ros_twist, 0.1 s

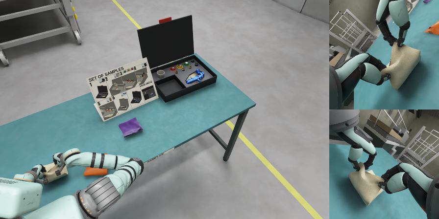R 433 -93 100, 8 29 -95, 94 29 17, 0, tips 14 38 102, 18 46 105, 4 44 103. L 432 -9 76, 9 -5 -99, -96 27 -10, 1, tips 14 -35 103, 17 -48 104, 3 -49 105. Base. Camera -341 -273 1180, 57 -34 -75, -51 -86 0

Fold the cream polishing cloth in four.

right_twist: {linear: {x: -0.044, y: 0.007, z: -0.043}, angular: {x: -0.06, y: 0.05, z: 0.00}}
right_gripper: {position: 0.000}
right_thumb: {thumb_x: 0.000, thumb_y: 0.000, thumb_z: 0.000}
right_index: {index_x: 0.000, index_y: 0.000, index_z: 0.000}
right_middle: {middle_x: 0.000, middle_y: 0.000, middle_z: 0.000}
left_twist: {linear: {x: -0.036, y: -0.004, z: -0.046}, angular: {x: 0.00, y: 0.00, z: 0.00}}
left_gripper: {position: 0.000}
left_thumb: {thumb_x: 0.000, thumb_y: 0.000, thumb_z: 0.000}
left_index: {index_x: 0.000, index_y: 0.000, index_z: 0.000}
left_middle: {middle_x: 0.000, middle_y: 0.000, middle_z: 0.000}
cmd_vel: {linear: {x: 0.000, y: 0.000}, angular: {z: 0.00}}
